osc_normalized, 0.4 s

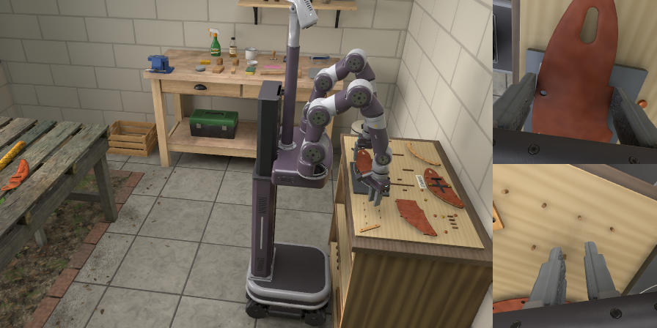R 327 -218 64, 1 2 -100, -51 86 1, 25. L 322 125 67, 0 1 -100, 100 0 0, 85. Base. Camera -7 -1654 1097, -12 84 -53, 99 15 1

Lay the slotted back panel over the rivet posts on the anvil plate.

[-0.158, -0.579, -0.030, -0.007, 0.007, 0.000, 0.48, -0.005, -0.011, -0.017, 0.000, 0.000, 0.000, -0.60, 0.000, 0.000, 0.000]
